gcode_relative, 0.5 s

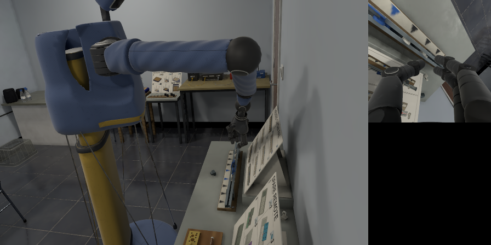R 647 -82 117, -4 34 -94, -31 89 33, 20, tips 0 -22 177, 15 21 178, -15 20 178. Base. Camera 287 -1400 798, 6 93 -37, 99 -10 -10

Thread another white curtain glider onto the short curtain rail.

G91 G1 X-24.1 Y-85.8 Z16.3 A-6.7 B-2.4 C-4.4 S20.4
